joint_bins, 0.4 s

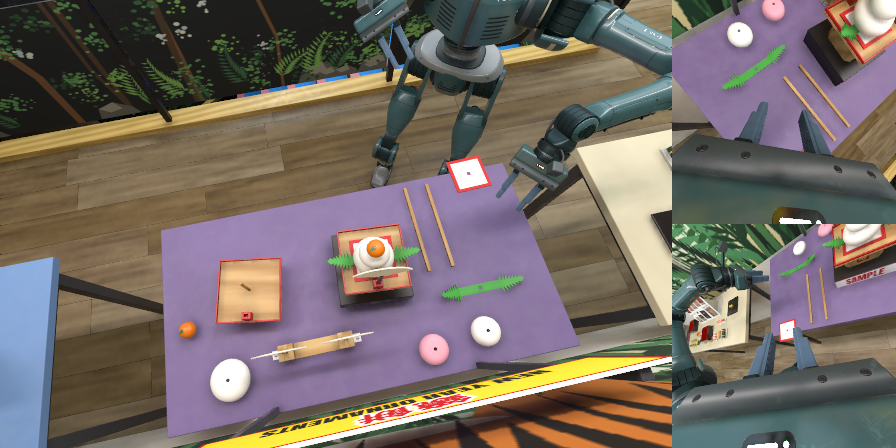R joints 100 62 -65 123 -66 64 35, 389 -105 390, 30 71 -63, 62 -65 -43, 26. L joints 111 62 -108 112 -103 58 40, 532 254 219, 56 -15 -82, -26 -97 0, 44. Torso joints 426. Base. Camera 1025 30 1020, -31 -16 -94, -40 91 -3

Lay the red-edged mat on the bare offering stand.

128 128 128 128 128 128 128 59 128 128 128 128 128 128 128 102 128 126 170 114
